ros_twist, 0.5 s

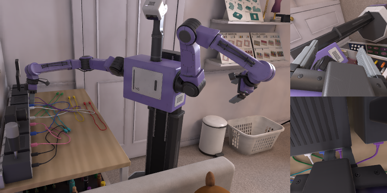R 404 -685 47, 12 -8 -99, -50 -87 1, 20. L 34 437 304, -48 -56 -67, 69 24 -69, 94. Base. Camera 1177 721 675, -77 -53 -36, -58 81 5

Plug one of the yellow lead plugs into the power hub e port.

right_twist: {linear: {x: -0.002, y: 0.000, z: 0.010}, angular: {x: -0.01, y: 0.00, z: 0.00}}
right_gripper: {position: 0.035}
left_twist: {linear: {x: 0.000, y: 0.000, z: 0.000}, angular: {x: 0.00, y: 0.00, z: 0.00}}
left_gripper: {position: 0.094}
cmd_vel: {linear: {x: 0.000, y: 0.000}, angular: {z: 0.000}}
